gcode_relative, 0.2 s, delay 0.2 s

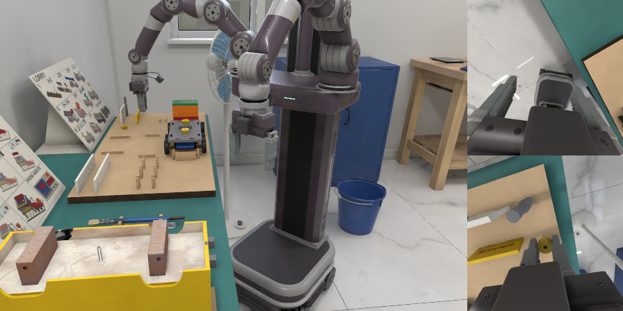R 247 -601 52, 0 -1 -100, -77 -64 0, 25. L 524 183 125, 0 0 -100, 0 -100 0, 94. Base. Camera 1187 648 483, -72 -57 -40, -62 78 1

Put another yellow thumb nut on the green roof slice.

T1 G91 G1 X-7.1 Y25.3 Z11.4 A0.3 B0.0 C14.3 S15.7
T2 G91 G1 X-0.2 Y0.5 Z0.0
